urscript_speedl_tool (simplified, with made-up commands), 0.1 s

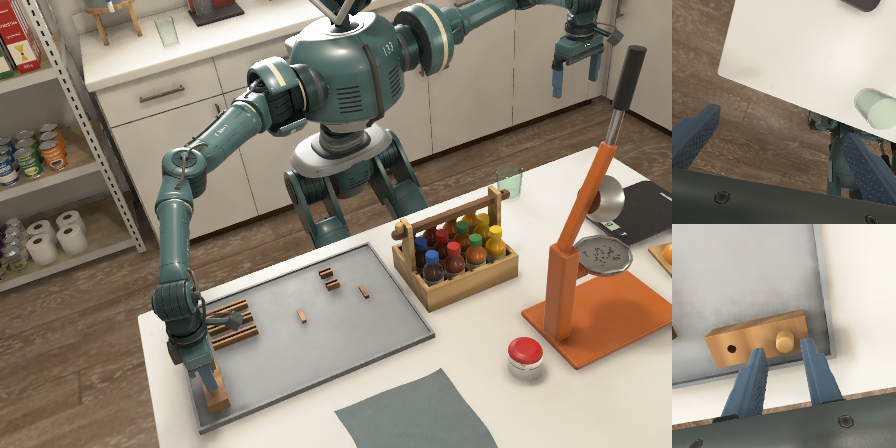R -380 889 733, 0 100 1, 36 1 -93, 31. L 479 721 1380, 0 100 0, -86 0 -51, 110. Base. Camera 1720, -9 61 79, 99 15 0

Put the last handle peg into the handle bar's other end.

right: speedl(in_tool([-0.001, 0.000, 0.041, 0.00, 0.00, 0.00]), a=5)
right: rq_move(183)
left: speedl(in_tool([0.000, 0.000, 0.000, 0.00, 0.00, 0.00]), a=5)
left: rq_move(0)
set_base([0.000, 0.000, 0.00])
